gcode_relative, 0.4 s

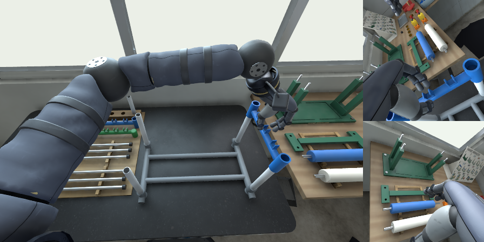R 381 -440 343, 0 0 -100, 88 -48 0, 96, tips 15 -12 123, 21 106 124, 4 106 125, -13 107 122, -28 104 102. L 431 -217 267, -1 -1 -100, -14 99 -1, 24, tips 15 -27 124, 24 -66 125, 6 -66 125, -10 -42 57, -22 -41 51. Base. Head 6 49. Camera 128 7 610, 66 6 -75, 10 -100 0

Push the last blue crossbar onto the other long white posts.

T2 G91 G1 X24.1 Y46.7 Z48.7 A0.2 B-0.1 C9.5 S26.3
T2 M100 (ring) 0.1 0.0 5.7
T2 M100 (little) 0.8 0.6 4.5
